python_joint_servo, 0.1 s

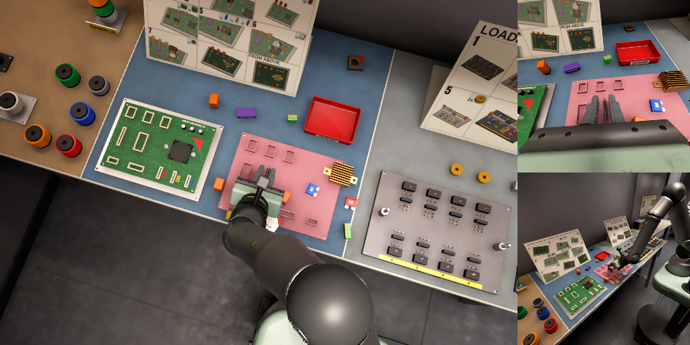R joints -50 28 8 132 -108 46 -26, 421 313 63, 78 1 -62, 1 -100 0, 18. Torso joints 527. Base. Camera 177 256 1048, 23 7 -97, 31 -95 0
arm.servo_j([-0.867, 0.494, 0.132, 2.298, -1.877, 0.801, -0.457])
arm.gripper.move(0.018)
torso.move(0.527)
base.move(0.000, 0.000, 0.000)

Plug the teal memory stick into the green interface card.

arm.servo_j([-0.864, 0.556, 0.131, 2.297, -1.954, 0.829, -0.374])
